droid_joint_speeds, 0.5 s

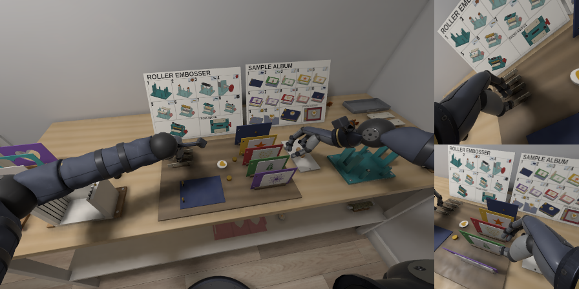R joints 29 90 -43 113 101 -32 24, 478 -339 131, 0 53 -85, 100 0 -1, 17, tips 15 31 124, 23 63 126, 6 63 125, -10 40 66, -21 39 60. L joints 71 28 -86 102 32 -77 78, 579 53 61, 7 0 -100, -100 2 -7, 12, tips 15 -33 124, 23 -60 125, 6 -60 125, -10 -40 66, -21 -39 60. Torso joints 662. Base. Head -10 46. Camera 130 -14 574, 69 -12 -72, -17 -98 0

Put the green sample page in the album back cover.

[-0.08, -0.10, -0.07, -0.01, -0.19, 0.12, 0.07, 0.91, 0.000, 0.011, 0.000, 0.000, -0.011, 0.000, 0.000, -0.009, 0.000, 0.000, 0.000, 0.000, 0.000, 0.000, 0.000, -0.10, -0.02, -0.04, -0.07, -0.11, 0.08, 0.03, 0.95, 0.001, -0.010, 0.001, 0.000, 0.007, 0.000, 0.000, 0.007, 0.000, 0.000, 0.000, 0.000, 0.000, 0.000, 0.000, 0.000, 0.000, 0.000, 0.000, 0.00, 0.00]
